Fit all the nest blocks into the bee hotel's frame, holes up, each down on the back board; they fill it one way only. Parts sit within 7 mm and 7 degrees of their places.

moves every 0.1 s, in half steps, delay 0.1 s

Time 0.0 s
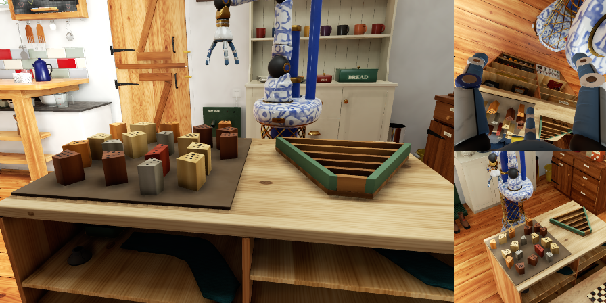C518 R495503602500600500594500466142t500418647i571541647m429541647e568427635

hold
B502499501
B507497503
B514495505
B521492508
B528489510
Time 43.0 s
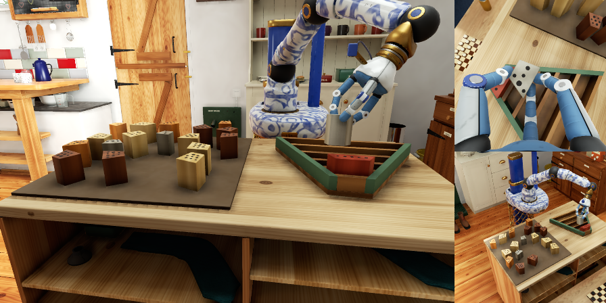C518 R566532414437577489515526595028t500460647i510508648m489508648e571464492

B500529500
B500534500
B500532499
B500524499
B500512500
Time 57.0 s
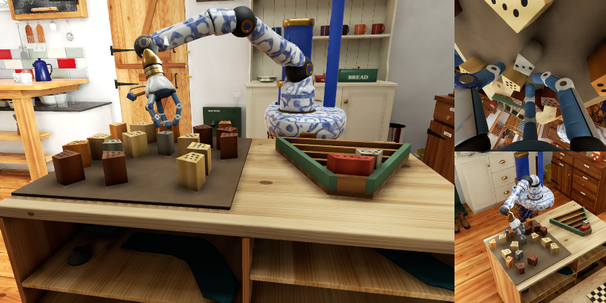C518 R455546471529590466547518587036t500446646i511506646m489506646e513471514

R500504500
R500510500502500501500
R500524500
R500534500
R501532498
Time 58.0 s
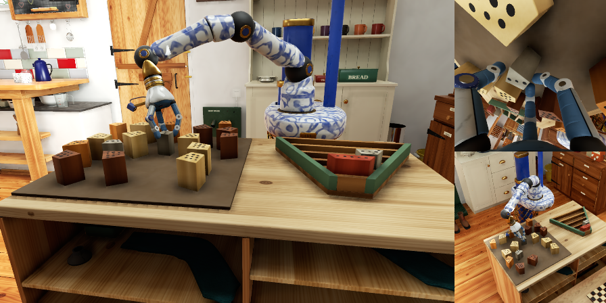C518 R454554470529590467547517587036t500446646i510506646m490506646e511475512

hold
hold
Rt500511500
Rt500514500
Rt500513500
Rt500508500
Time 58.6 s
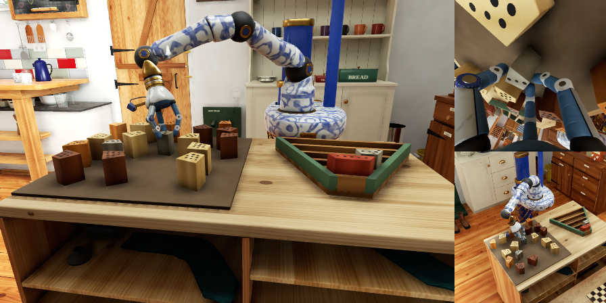C518 R455554470528590467547517587030t500455647i510506646m490506646e512474512

Rt500510499
Rt500513499i499497500m500498500
Rt500516498i499496500m500496500
Rt500516498i499494500m500494500
Rt500516497i499491499m501491499
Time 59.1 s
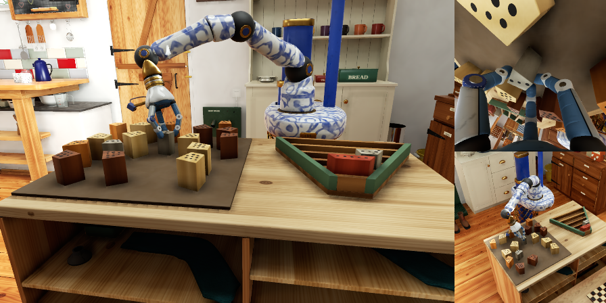C518 R454554470528590467547517587028t500460647i510509648m489509648e512474512

Rt500515496i500488497m502489497
hold
hold
R504480497
R512454495500498500500
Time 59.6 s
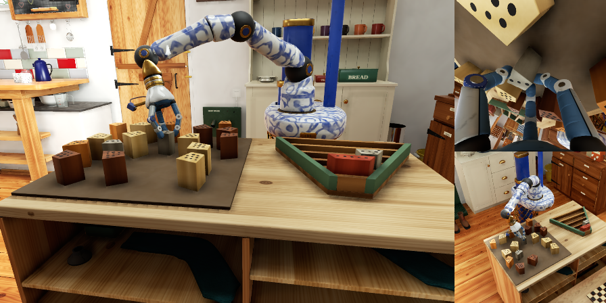C518 R455552469529590467547517587028t500460648i510508648m490508648e512474513

R533422483
R560400470497496501500
R593402455497494501500
R616420445498494499500
R627454437498494499500
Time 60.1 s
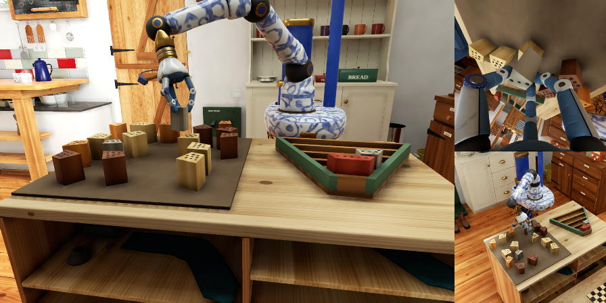C518 R474530460529590466543519588028t500460648i510508648m490508648e529455512

R631482437497494501500
R631496437498492499500
R631498437498492499500
R631498437497492501500
R633498438496494500500
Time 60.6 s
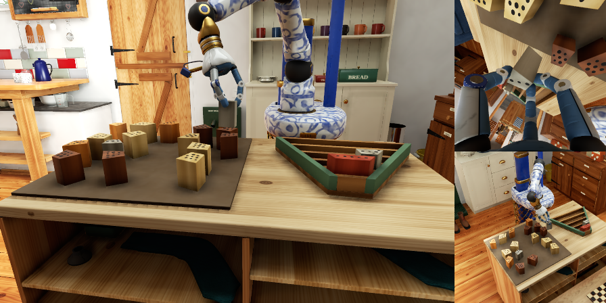C518 R509528443530589466538522590028t500460648i510508648m490508648e550444512

R631498437496494500500
R630500436498494499500
R630500439498494499500
R630502439496492500500
R626516439496492500500
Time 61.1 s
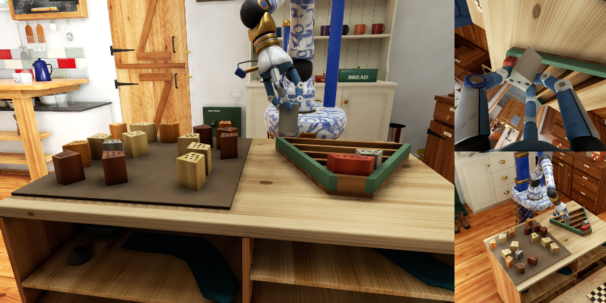C518 R545528425532588465532525591028t500460647i511507648m490507648e564441511

R620534442496494500500
R595544455
R567546469497498501500
R536538483
R513526493
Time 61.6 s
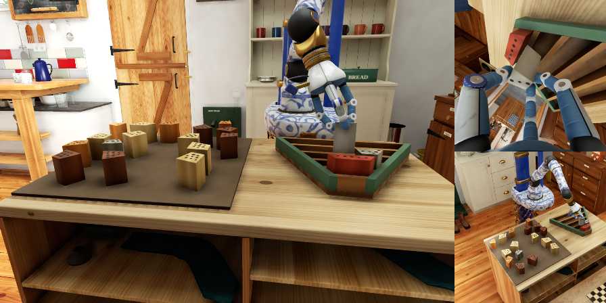C518 R568539414533588465529527592028t500460647i511507648m490507648e571445504

R500516500498500499500
R497510501
hold
R500502500
hold
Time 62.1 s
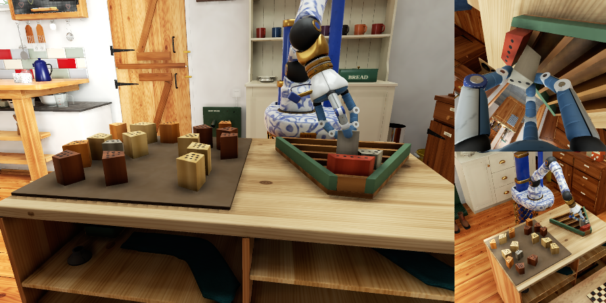C518 R568542414533587464529527592028t500460647i511507648m490507648e571446503

hold
hold
R504500502503500499500
R506502501510498498500
R506502501511498497500
R504504500
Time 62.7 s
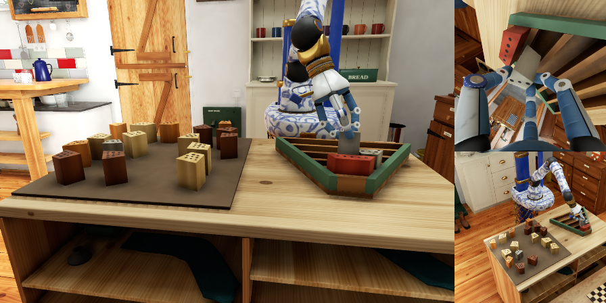C518 R569542415535588469528521593028t500460647i511507648m490507648e571448502

R500506500
R500508500
R499508502
R500506504
R502504505502500501500
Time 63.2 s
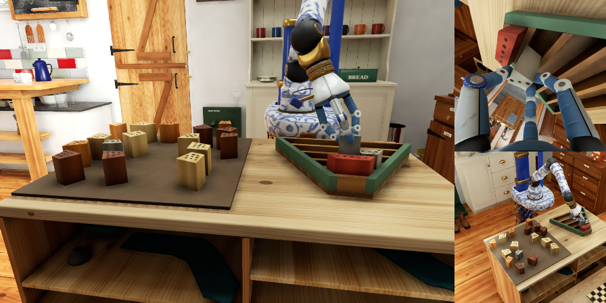C518 R569544415535588469528521593028t500460647i511507648m490507648e571448501

R501504503503500499500
R499506497505500498500
R499508493510500498500
R500508491511500497500
R500508491511500497500
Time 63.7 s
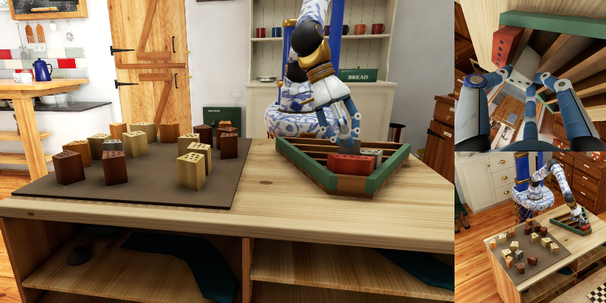C518 R569546414537590476529514595028t500460647i511507648m490507648e571452498

R499508493510500498500
R501510494508500497500
R500510496506500496500
R499510497505500498500
R501510498
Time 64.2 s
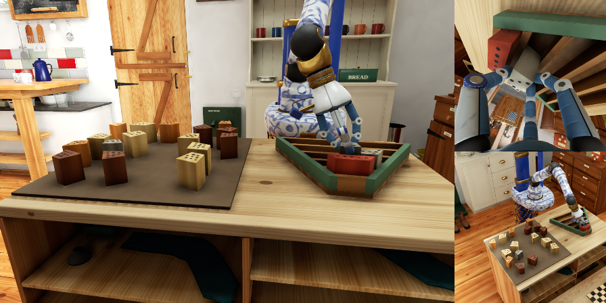C518 R569549413538591482529507595028t500460647i511507648m490507648e571456493

R501510498
R500508500
R500506500
R500506500
R500504500
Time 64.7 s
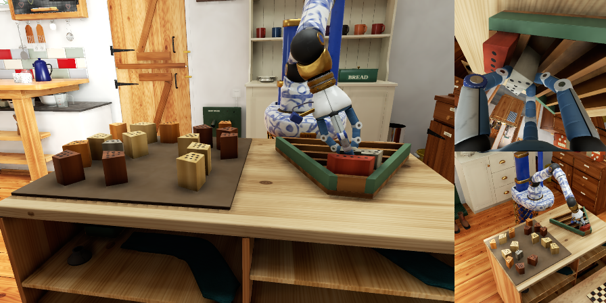C518 R569551413538591482529507595028t500460647i511507648m490507648e571458492

hold
hold
Rt500501499i509505500m492505500
Rt500502498i508504499m492504499
Rt500503497i508504499m492504499
Ri508504498m492503498
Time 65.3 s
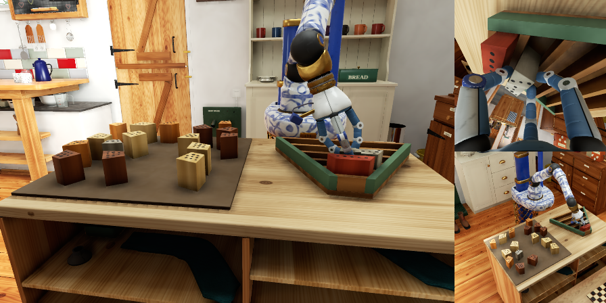C518 R570551413538591482529507595037t500460646i517511647m484512647e571458492

Rt500503498i508504498m492502498
Rt500503500i512507501m490504499
Rt500503502i508505503m488507502
Rt500503503i505503503m492505503
Rt500503503m496503502
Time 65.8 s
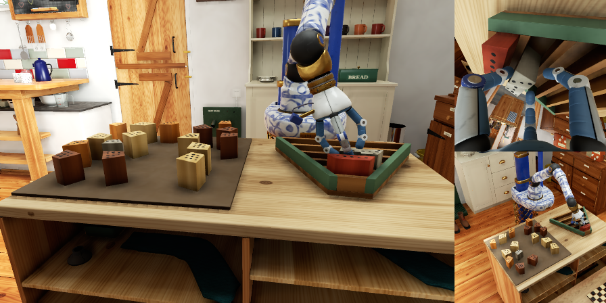C518 R569551413538591482529507595055t500461647i529518648m470518647e571458492

Rt500502502m500501501
Rt500501501
Rt500500498
R500496500t500499496
R499480502499498502500t500497495
R495462502496492503500t500498495
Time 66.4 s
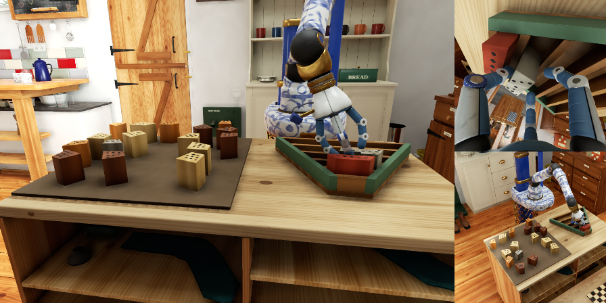C518 R569550413538591482528507596057t500460645i529518648m470519648e571457493

R480458503492476507500t500500498
R464466504488458514500t500501502i500500499
R449482507483438520500i501500499m499499499
R436494510478422525500t500501503
R426500509477412527500i502500499
